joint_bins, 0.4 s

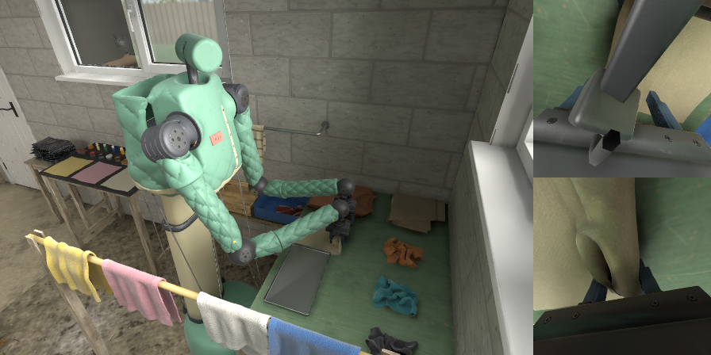R joints 21 -3 -50 82 14 -97 -39, 614 197 816, 0 0 -100, 100 0 0, 43. L joints 2 10 0 106 10 -107 -87, 614 320 864, 0 0 -100, -100 0 0, 85. Torso joints 945. Base. Camera 836 -1029 1974, -37 77 -53, 92 40 -6

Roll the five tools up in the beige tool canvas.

128 128 128 128 128 128 128 95 127 126 128 120 126 137 126 197 128 128 128 128
